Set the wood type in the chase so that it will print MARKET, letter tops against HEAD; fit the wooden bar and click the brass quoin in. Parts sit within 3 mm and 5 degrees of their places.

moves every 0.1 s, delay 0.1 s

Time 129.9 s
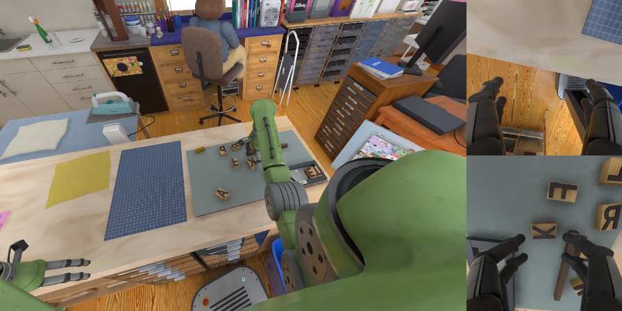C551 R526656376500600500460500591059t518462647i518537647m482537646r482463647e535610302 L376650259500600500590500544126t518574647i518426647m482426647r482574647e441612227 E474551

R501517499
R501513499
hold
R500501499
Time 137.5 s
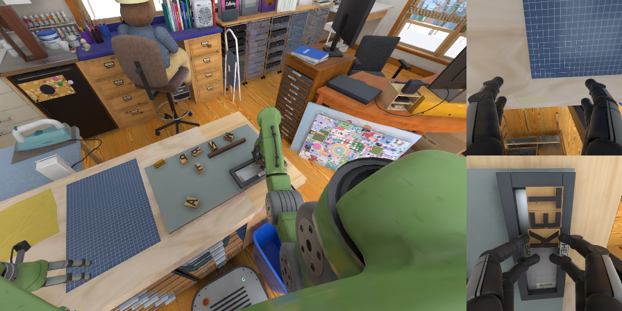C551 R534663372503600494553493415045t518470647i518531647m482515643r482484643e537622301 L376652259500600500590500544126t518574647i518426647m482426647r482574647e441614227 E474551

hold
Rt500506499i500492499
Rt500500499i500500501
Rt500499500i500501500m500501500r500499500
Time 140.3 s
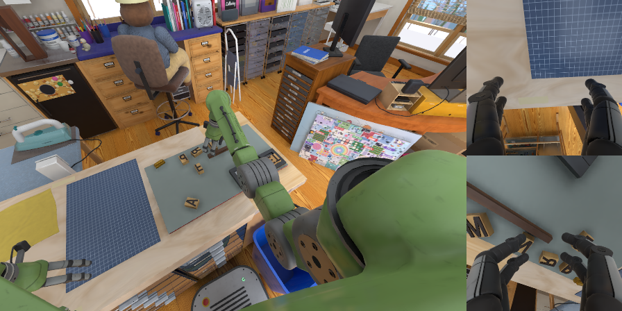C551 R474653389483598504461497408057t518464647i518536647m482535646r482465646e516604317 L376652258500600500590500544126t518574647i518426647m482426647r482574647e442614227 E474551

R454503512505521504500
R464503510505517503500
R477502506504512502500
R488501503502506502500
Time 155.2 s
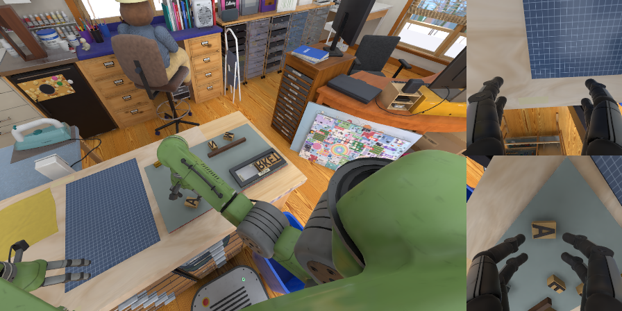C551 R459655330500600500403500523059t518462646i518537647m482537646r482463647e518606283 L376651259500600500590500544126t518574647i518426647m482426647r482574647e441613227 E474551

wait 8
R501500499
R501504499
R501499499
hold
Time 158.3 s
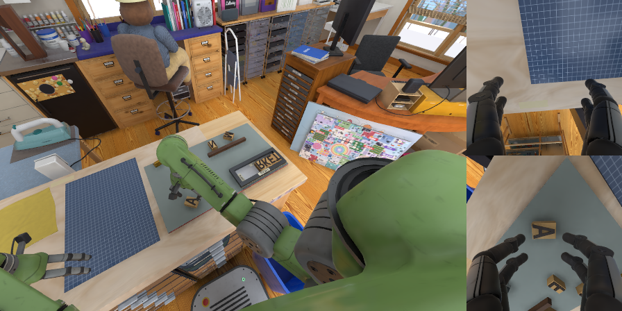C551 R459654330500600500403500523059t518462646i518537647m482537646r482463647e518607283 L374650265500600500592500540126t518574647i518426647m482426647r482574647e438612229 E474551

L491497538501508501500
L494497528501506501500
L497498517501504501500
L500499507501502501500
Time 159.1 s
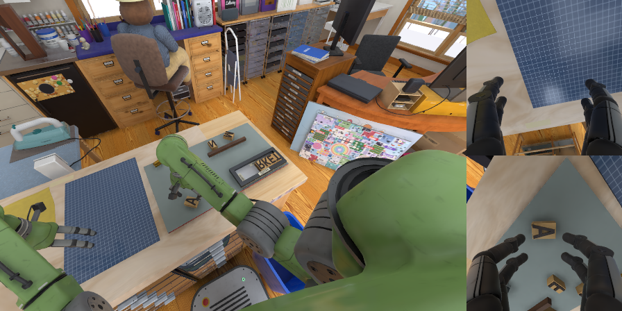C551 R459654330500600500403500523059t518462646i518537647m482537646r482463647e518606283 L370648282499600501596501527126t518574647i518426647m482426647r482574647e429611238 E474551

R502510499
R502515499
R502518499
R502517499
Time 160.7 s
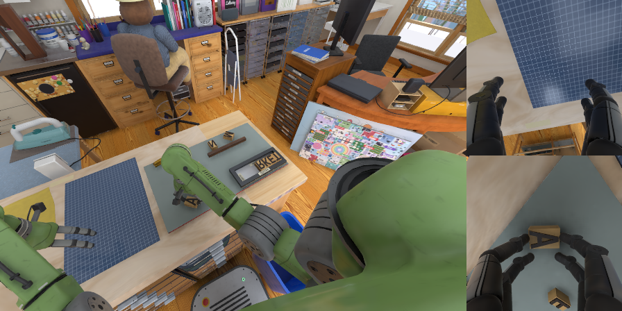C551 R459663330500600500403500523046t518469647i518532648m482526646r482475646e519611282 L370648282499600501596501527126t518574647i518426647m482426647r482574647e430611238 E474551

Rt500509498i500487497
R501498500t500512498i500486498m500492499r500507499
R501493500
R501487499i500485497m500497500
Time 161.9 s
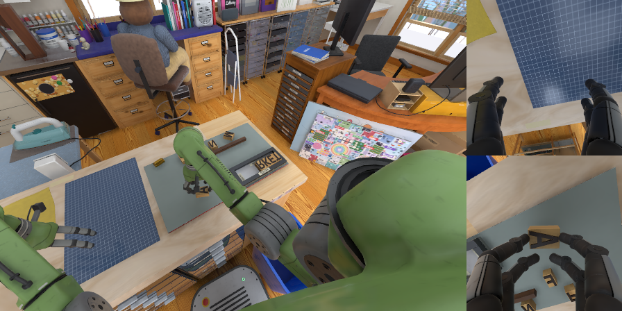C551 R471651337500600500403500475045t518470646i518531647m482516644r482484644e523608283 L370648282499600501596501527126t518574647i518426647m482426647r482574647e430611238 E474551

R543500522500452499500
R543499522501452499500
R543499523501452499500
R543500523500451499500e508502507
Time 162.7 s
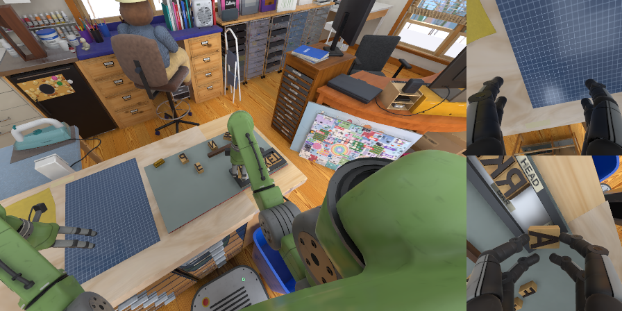C551 R508653357499600499511499401045t518470646i518531647m482516644r482484644e532614288 L370649282499600501596501527126t518574647i518426647m482426647r482574647e429612238 E474551

R524503512501473499500e504501506
R515502507501484499500e503500503
R506501502501492500500e501500501
Re500500500
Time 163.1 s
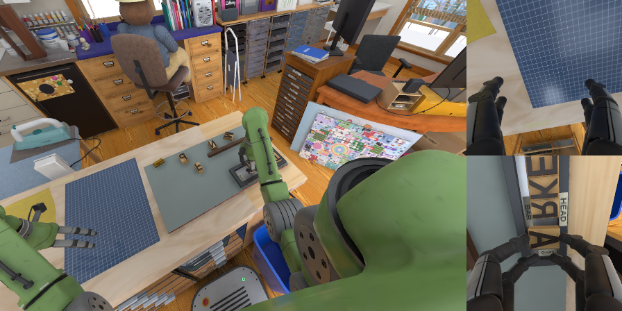C551 R518654363500600499550500414045t518470646i518531647m482516644r482484644e534614291 L370649282498600501596501527126t518574647i518426647m482426647r482574647e429612238 E474551

hold
hold
hold
hold
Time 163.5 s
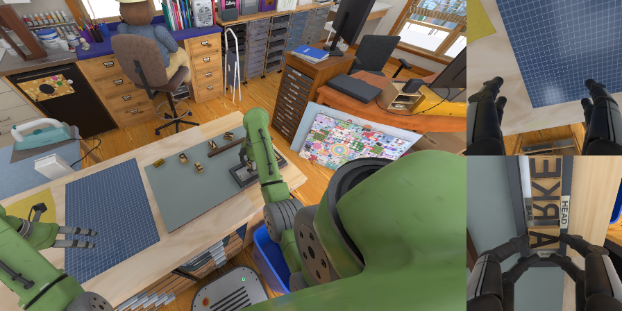C551 R518655363500600500552500415045t518470646i518531647m482516644r482484644e534614290 L370649282498600501596501527126t518574647i518426647m482426647r482574647e429612238 E474551

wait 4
R501503500499501499500
R501508501498501498500
R501511501497501498500
R502512500497500498500
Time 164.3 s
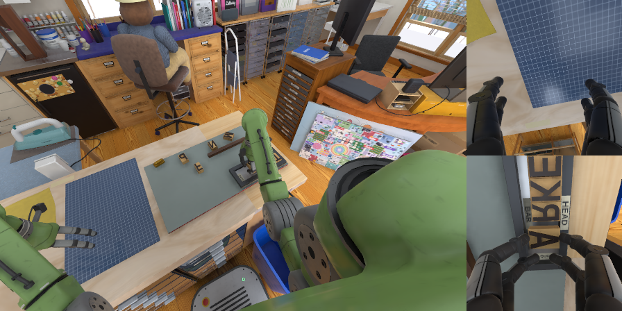C551 R519657363502600498552497414045t518470646i518531647m482516644r482484644e534614292 L370649282498600501596501527126t518574647i518426647m482426647r482574647e429612238 E474551

R503510500497500498500
R504507500
R505504499
R504501499
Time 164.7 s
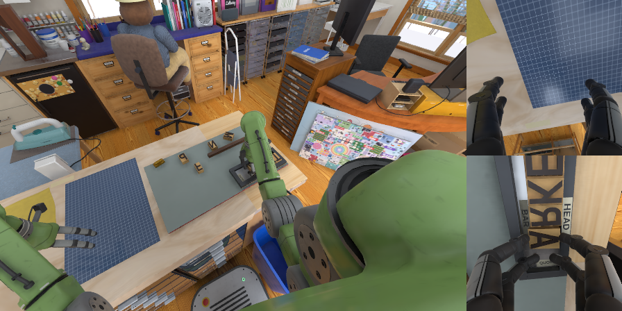C551 R520661363504600494551493414045t518470646i518531647m482516644r482484644e533615293 L370649282498600501596501527126t518574647i518426647m482426647r482574647e429612238 E474551

R503500498
R502500497
R501499497
R501499498
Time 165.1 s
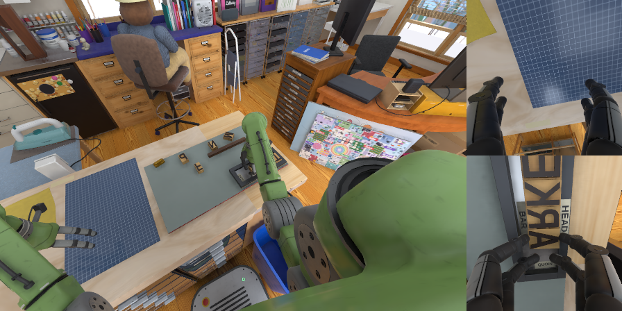C551 R521662363504600495551493414045t518470647i518531647m482516644r482484644e534616293 L370649282499600501596501527126t518574647i518426647m482426647r482574647e430612238 E474551

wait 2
Rt500505499i500492498
Rt500501500i500500501
Rt500499500i500501500m500501500r500499500
Rt500499500i500502500m500502500r500498500
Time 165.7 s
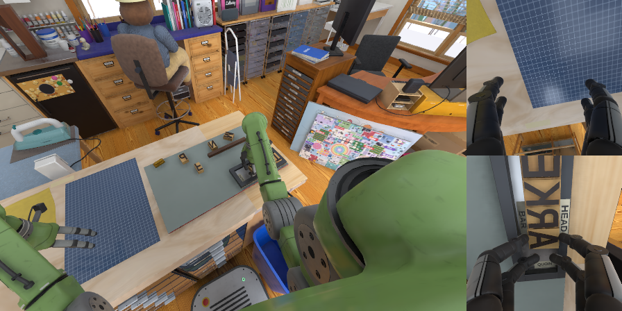C551 R521662363504600495551493415047t518468647i518531647m482516644r482484644e534616292 L370649282498600501596501527126t518574647i518426647m482426647r482574647e430612238 E474551

Rt500498499i500502499m500503500r500497500
Rt500498500i500503500m500505501r500495501
Rt500495500i500505500m500514502r500486502
Rt500497500i500503500m500515502r500485502
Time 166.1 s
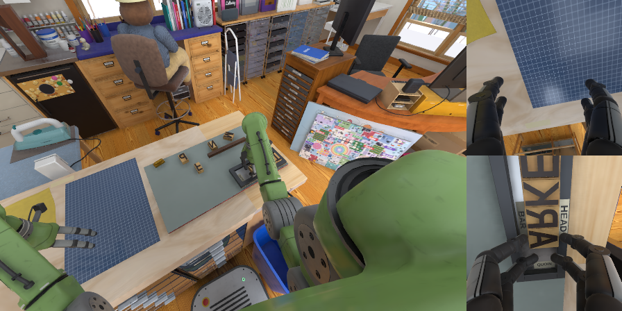C551 R521662363504600494551493414051t518466646i518533647m482519644r482481644e534616292 L370649282498600501596501527126t518574647i518426647m482426647r482574647e429612238 E474551

Rt500499500m500512502r500488502
Rt500501500m500507501r500493501
R500497499
R501491499
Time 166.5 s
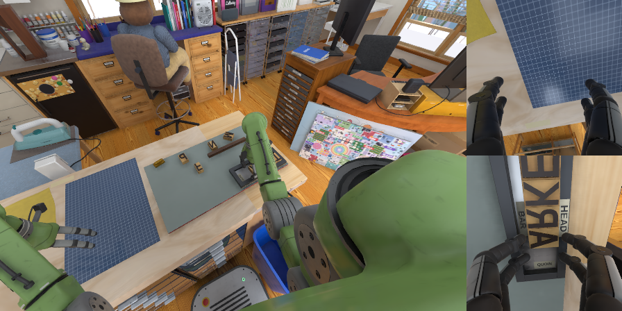C551 R521662363504600494551493414057t518464647i518536647m482534646r482466646e534615292 L370649282498600501596501527126t518574647i518426647m482426647r482574647e429612238 E474551

R500484502499503500500
R498479506499508502500
R494478515499518504500
R490482526499531506500
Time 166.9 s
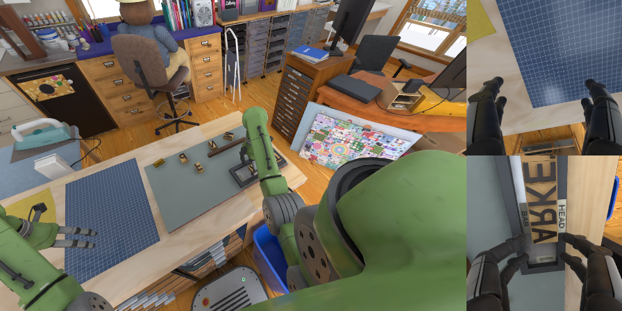C551 R520656364502600493547493412056t518464647i518536647m482535646r482465647e534611295 L370649282498600501596501527126t518574647i518426647m482426647r482574647e429612238 E474551

R487488536500542508500
R484495541501549510500
R482498544504553510500
R482499544506555509500
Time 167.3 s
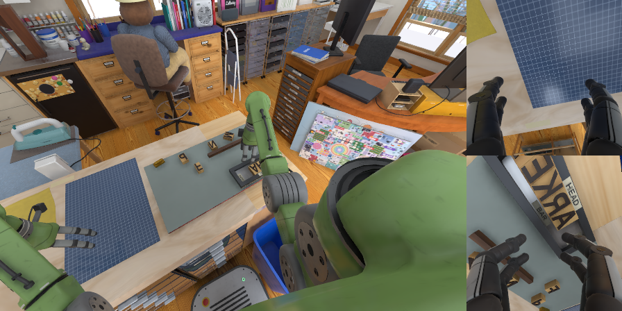C551 R514651378488599495492494401056t518464647i518536647m482535646r482465647e533603306 L370649282498600501596501527126t518574647i518426647m482426647r482574647e429612238 E474551

R482499544508555508500
R481499544510555507500e491509508 Le499499501
R480500544512555505500
R478502544513556503500
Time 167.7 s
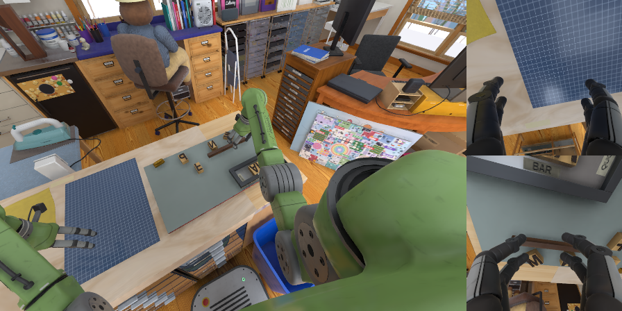C551 R506650398482597518422497437056t518464647i518536647m482535646r482465647e531603312 L370648281498600501596501527126t518574647i518426647m482426647r482574647e429611237 E474551

R479502543512552501500
R481503538511547499500
R485503530510537498500
R490502519508524498500
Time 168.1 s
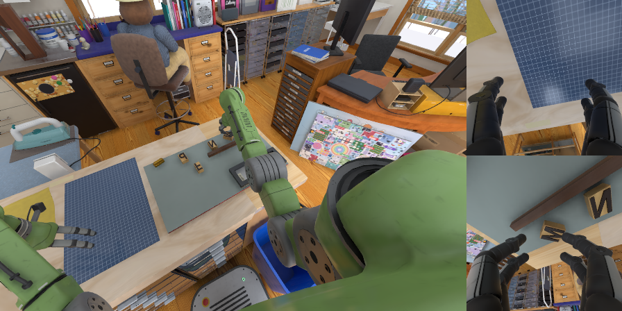C551 R498651417503592539400500508056t518464647i518536647m482535646r482465647e521600320 L370648281498600501596501527126t518574647i518426647m482426647r482574647e430611237 E474551

R495501509505513499500
R499500502
hold
hold
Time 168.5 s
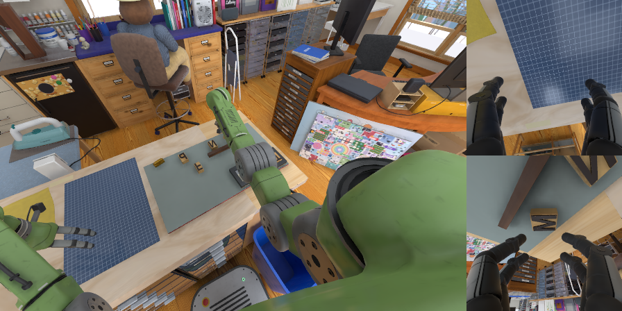C551 R495652423514589543405500532056t518464647i518536647m482535646r482465647e516597324 L370648281498600501596501527126t518574647i518426647m482426647r482574647e430611237 E474551

hold
R500500500500500500500
hold
hold
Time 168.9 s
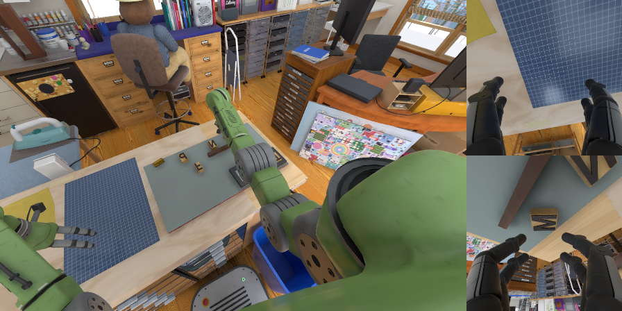C551 R495652423514589543405500532056t518464647i518536647m482535646r482465647e515597324 L370648281498600501596501527126t518574647i518426647m482426647r482574647e430611237 E474551

hold
hold
hold
R501499498
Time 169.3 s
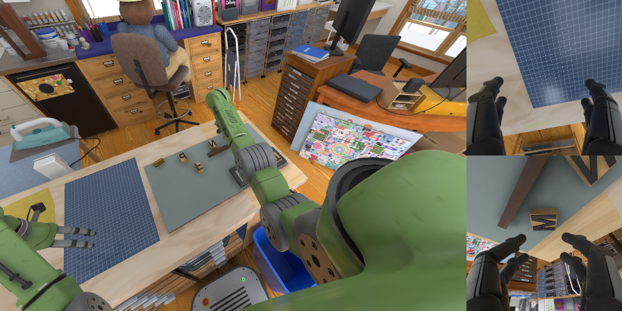C551 R495652423514589543405500532056t518464647i518536647m482535646r482465647e515597324 L370648281498600501596501527126t518574647i518426647m482426647r482574647e430611237 E474551

hold
R501499499
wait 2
R501505499t500498500i500501499m500502500r500498500
R501510499
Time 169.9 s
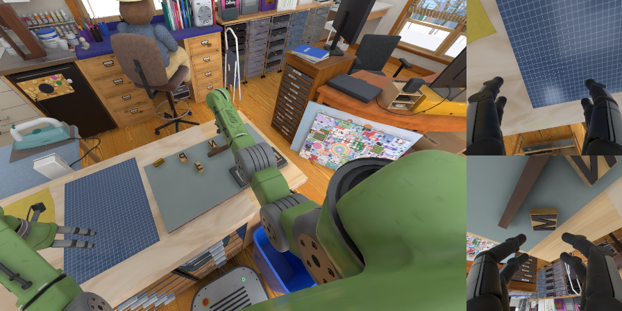C551 R495652423514589543405500532056t518464647i518536647m482535646r482465647e516597324 L370648281499600501596501527126t518574647i518426647m482426647r482574647e430611237 E474551

R500516499t500499500i500501500r500498500
R500518499
R500517499
R501512499
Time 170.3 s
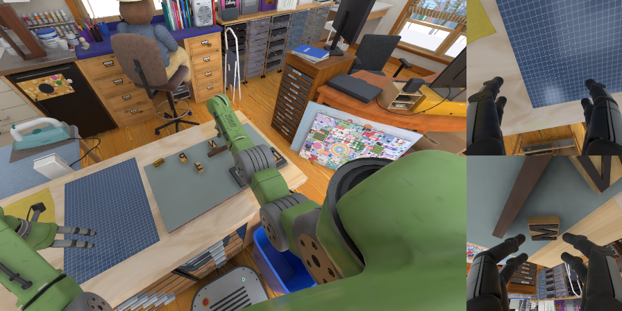C551 R495659423514589543405500532059t518463647i518537647m482537646r482463646e515599324 L370648281499600501596501527126t518574647i518426647m482426647r482574647e430611237 E474551

R501506499
hold
hold
Rt500503500i500497500m500497500r500503500
Rt500508500i500492500m500492500r500508500
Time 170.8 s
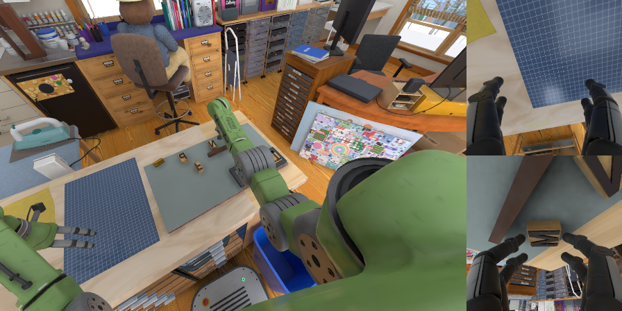C551 R495661423514589543405500532059t518463647i518537647m482537646r482463646e515601324 L370648281498600501596501527126t518574647i518426647m482426647r482574647e430611237 E474551

Rt500512500i500488500m500488500r500512500
Rt500508500i500492500m500492500r500508500
Rt500503499i500495499m500497499r500504499
Rt500506498i500489497m500494498r500506498
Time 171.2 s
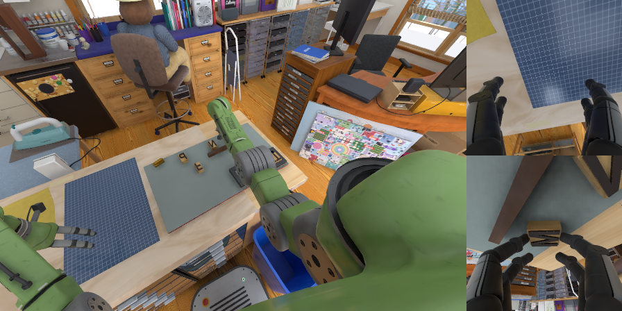C551 R495661423514589543405500532047t518470647i518532647m482527646r482473647e515601324 L370648281499600501596501527126t518574647i518426647m482426647r482574647e430611237 E474551

Rt500508497i500485496m500491497r500509497
R501493499r500507498
R501486498t500512497i500484496m500493498r500507498
R501479497500501500500
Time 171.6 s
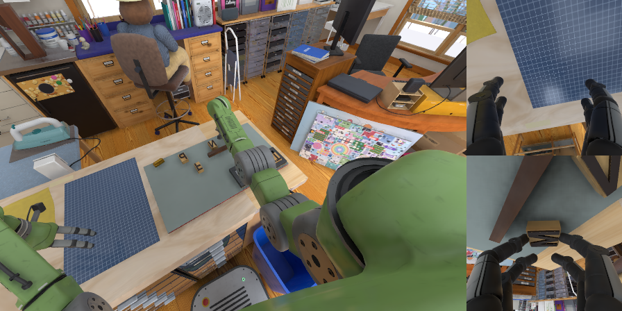C551 R495660423514589543405500532045t518469646i518530647m482519644r482481644e516600324 L370648281499600501596501527126t518574647i518426647m482426647r482574647e430611237 E474551

R502476494500502500500m500497500r500503500
R506477484500505500500
R511483471500509500500
R516491457500514500500
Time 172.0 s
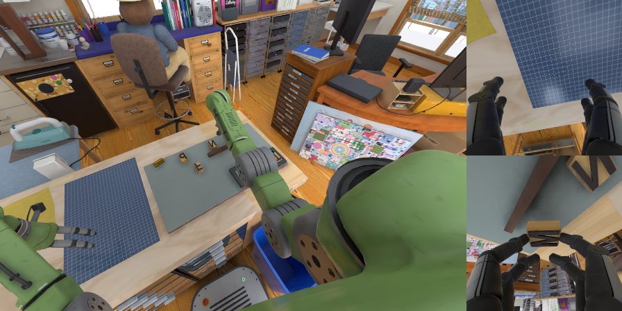C551 R497651418516589543407500536045t518470646i518531647m482515643r482484643e516599321 L370648281499600501596501527126t518574647i518426647m482426647r482574647e430611237 E474551

R520497445499518500500
R522500439499521500500
R523501437499522499500
R524502436499522499500
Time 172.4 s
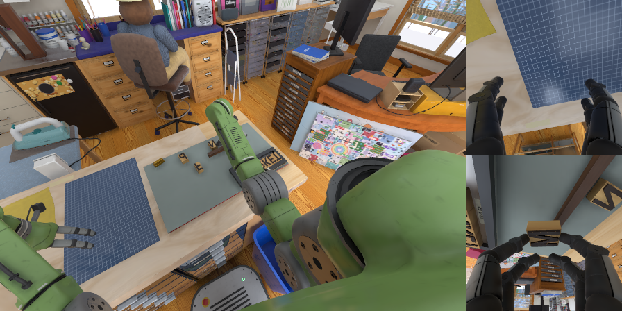C551 R505649395526589537420499559045t518470646i518531647m482515643r482485644e521604305 L370648281499600501596501527126t518574647i518426647m482426647r482574647e430611237 E474551

R523503437499521499500
R522504443499519499500
R519504451498517500500
R514504465498513500500
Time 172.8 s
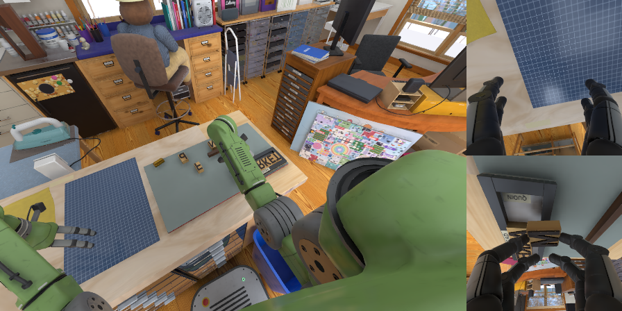C551 R514650370536589529439499579045t518470646i518531647m482515643r482485644e528606287 L370648282499600501596501527126t518574647i518426647m482426647r482574647e429611238 E474551

R509504478499508499500
R504503490499504499500
R502501496
R501500499499501500500
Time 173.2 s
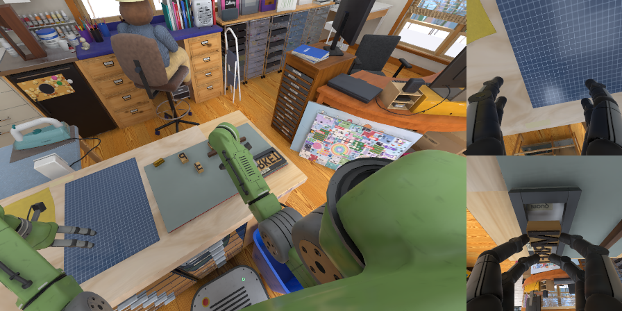C551 R517651362539589525447499585045t518470646i518531647m482515643r482485644e531609281 L370648282499600501596501527126t518574647i518426647m482426647r482574647e429611238 E474551

hold
hold
R501504498499499500500e499506502 Le500499500
R501510498498499499500e499510503 Le500498500
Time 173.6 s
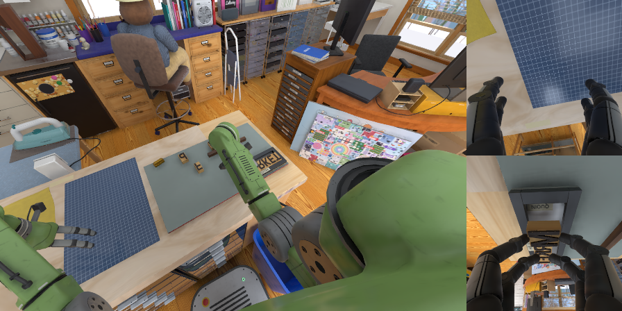C551 R517652362539589524448500585045t518470646i518531647m482515643r482485644e531609281 L370648282498600501596501527126t518574647i518426647m482426647r482574647e430611238 E474551

R501513499497499498500
R502512501496500498500
R503511501497500498500
R504507501
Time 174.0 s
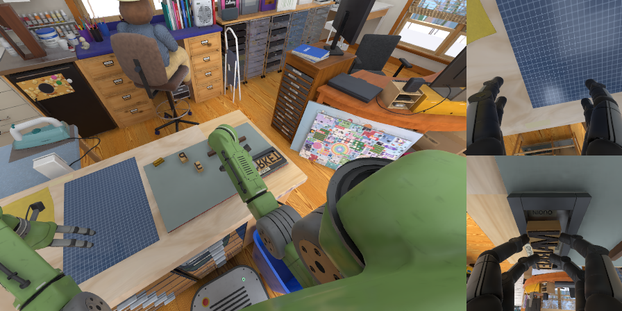C551 R518656362541589519447506585045t518470646i518531647m482515643r482485644e530611283 L370647282499600501596501527126t518574647i518426647m482426647r482574647e430609238 E474551

R505504499
R504501498
R503500497
R502500497
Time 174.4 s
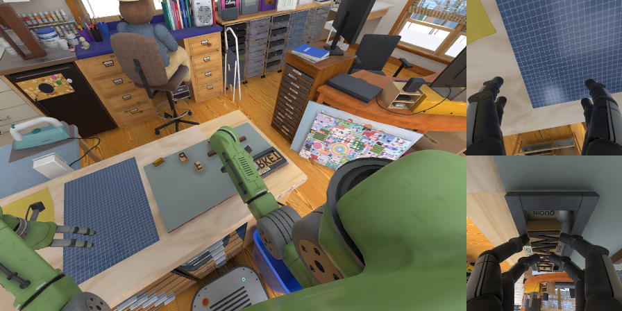C551 R519658362541589519447506585045t518470646i518531647m482515643r482485644e530611283 L370647282499600501596501527126t518574647i518426647m482426647r482574647e430609238 E474551

R502500498499500500500
hold
hold
hold
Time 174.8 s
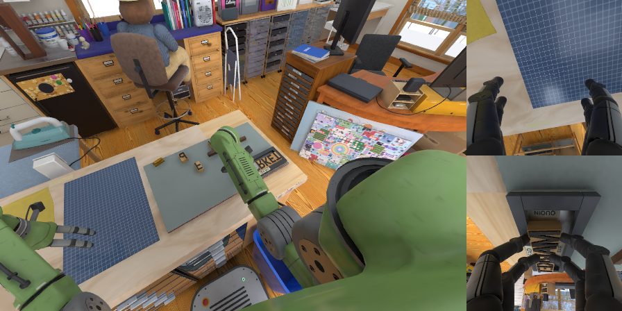C551 R519658362541589519447507585045t518471646i518532647m482515643r482485644e530611282 L370647282499600501596501527126t518574647i518426647m482426647r482574647e430609237 E474551

Rt500505499i500491499
Rt500499500i500499500
R501500498i500501500m500501500r500499500
Rt500498500i500501500m500502500r500498500
Rt500498500i500501500m500503500r500497500
Rt500497500i500502500m500504500r500496500
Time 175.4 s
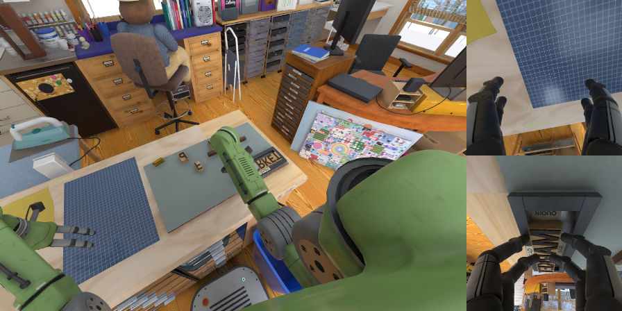C551 R519658361541589519447507585049t518469646i518534647m482516643r482484644e530611283 L370647282499600501596501527126t518574647i518426647m482426647r482574647e430609238 E474551

Rt500494500i500506500m500514502r500487502
Rt500496500m500516502r500485502
Rt500498500i500502499m500514502r500487502
Ri500498499r500492501
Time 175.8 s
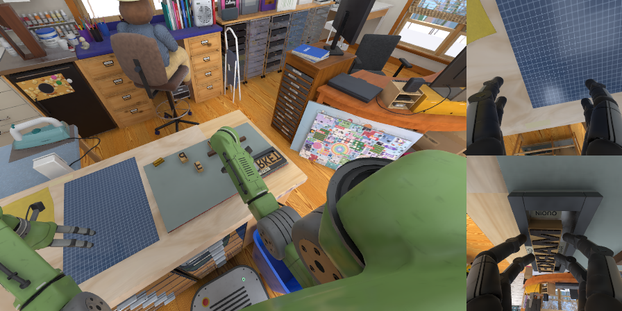C551 R519658361542589519447507585059t518464646i518539647m482527645r482473645e530611283 L370647282499600501596501527126t518574647i518426647m482426647r482574647e430609238 E474551

R501497499i500497500m500504501
R501493499
R501488503500500501500
R500483509499500502500i500499500r500499500
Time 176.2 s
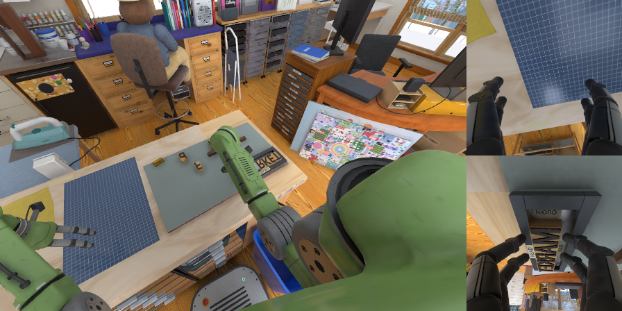C551 R519657361541589519447507585057t518464646i518537647m482535646r482466646e530611283 L370647282499600501596501527126t518574647i518426647m482426647r482574647e430609238 E474551

R497482520498500505500
R495485533497500508500
R494490545495501511500
R492495553494501513500
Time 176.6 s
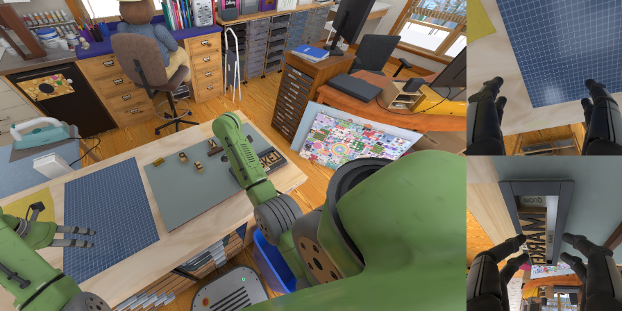C551 R518650370535592516447506584056t518464646i518536647m482535646r482465646e528607292 L370647282498600501596501527126t518574647i518426647m482426647r482574647e430609238 E474551

R492499558494500515500
R492501559495500515500
R492503556496500515500
R492505549497500514500
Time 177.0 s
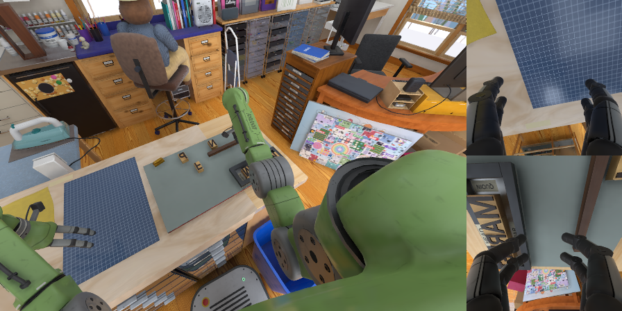C551 R514650393517598505447505585056t518464646i518536647m482535646r482465646e525597316 L370647281498600501596501527126t518574647i518426647m482426647r482574647e430609237 E474551

R495506538498500511500
R497505524499500507500
R498503512
R499501504501500502500
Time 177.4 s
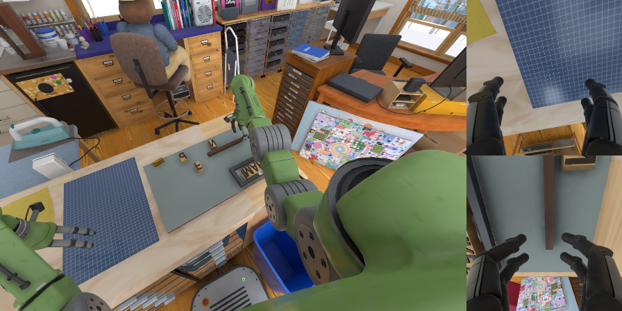C551 R510653410502600499447502585056t518464646i518536647m482535646r482465646e525587335 L370647281498600501596501527126t518574647i518426647m482426647r482574647e430609237 E474551

hold
hold
R500500499501500500500
hold
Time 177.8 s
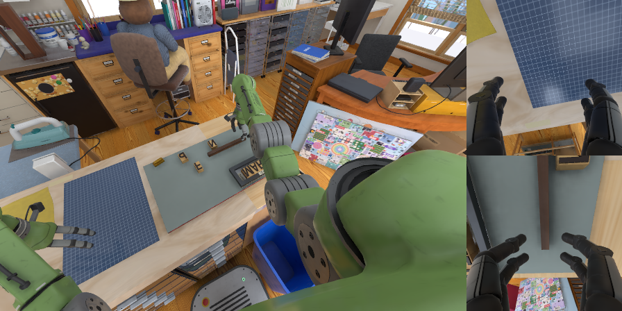C551 R510653412500600499447501585056t518464646i518536647m482535646r482465646e525587336 L370647281498600501596501527126t518574647i518426647m482426647r482574647e430609237 E474551

hold
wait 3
R500499498
hold
hold
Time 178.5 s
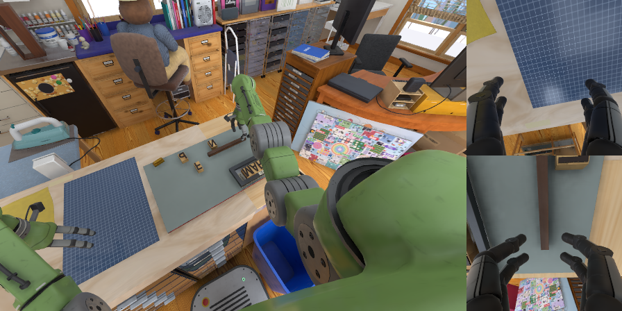C551 R510653412500600500447500585056t518464646i518536647m482535646r482465646e525587336 L370647281498600501596501527126t518574647i518426647m482426647r482574647e430609237 E474551

hold
R500501498t500505500i500494500m500495500r500505500
R500503498t500511500i500489500m500489500r500511500e499505501
R500507498t500512500i500488500m500488500r500511500e499509501 Le499500501
R500510499t500502500i500497500m500497500r500503500
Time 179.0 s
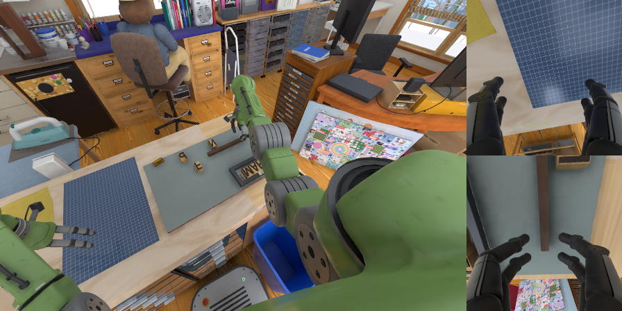C551 R510654412500600500447500585041t518472646i518529647m482529646r482471646e525587336 L370646281498600501596501527126t518574647i518426647m482426647r482574647e430609237 E474551

R500511499500499500500t500505499i500491498m500492498r500508498
R500511499t500503500i500497500m500497500r500503500
R500512498t500503500i500496500m500496500r500503500
R500511498i500500501m500501501r500499501
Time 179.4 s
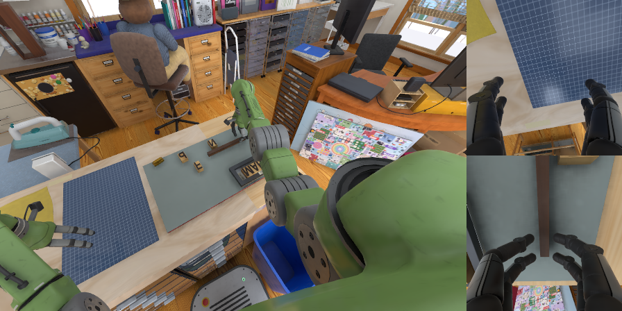C551 R510659412500600500447500584029t518477646i518522646m482522646r482478646e525590336 L370646281498600501596501527126t518574647i518426647m482426647r482574647e430608237 E474551

R500508498t500502500i500497500m500498500r500502500
R500504499t500505499i500492498m500493498r500507498
R500502499t500501500i500499500m500499500r500501500
Rt500498501i500503501m500502501r500498501
